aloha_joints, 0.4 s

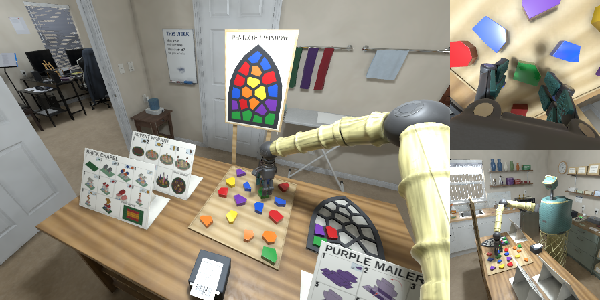R joints 110 28 40 86 -65 -53 -60, 837 -205 933, 0 0 -100, 98 22 0, 70. Torso joints 758. Base. Head 0 33. Camera 139 0 1627, 83 0 -55, 0 -100 0
[1.917, 0.485, 0.695, 1.505, -1.132, -0.932, -1.055, 0.63, 0.758, 0.000, 0.000, 0.000, -0.003, 0.584]

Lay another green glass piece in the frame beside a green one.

[1.894, 0.468, 0.691, 1.481, -1.135, -0.911, -1.056, 0.63, 0.758, 0.000, 0.000, 0.000, -0.001, 0.584]
